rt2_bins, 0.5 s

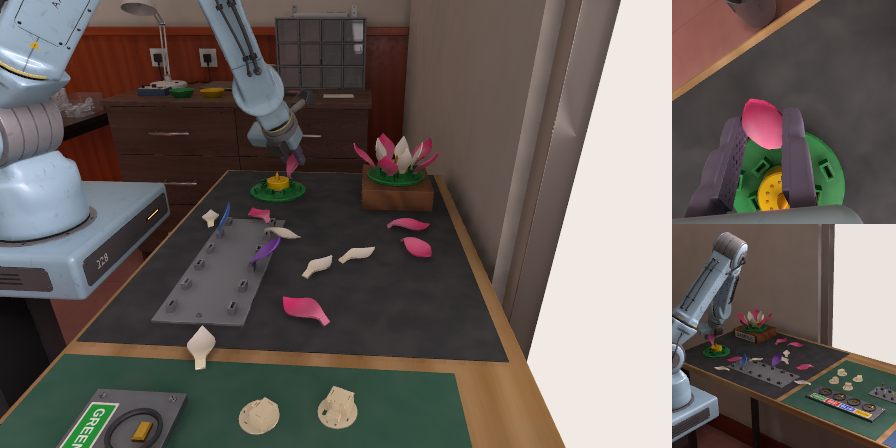R 470 230 57, 25 54 -80, 93 -37 4, 27. Camera 609 -618 324, -6 90 -44, 100 7 0

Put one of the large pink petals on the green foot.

0 127 127 119 128 128 128 191
